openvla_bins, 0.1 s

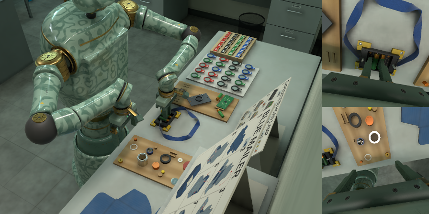R -137 99 1250, 1 73 68, -48 60 -64, 110. L 27 32 1467, 2 73 68, -50 59 -63, 20. Base. Camera 1049, -2 -73 -68

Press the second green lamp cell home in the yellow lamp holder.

128 128 128 128 128 128 255 128 127 127 128 128 128 64 128 128 128
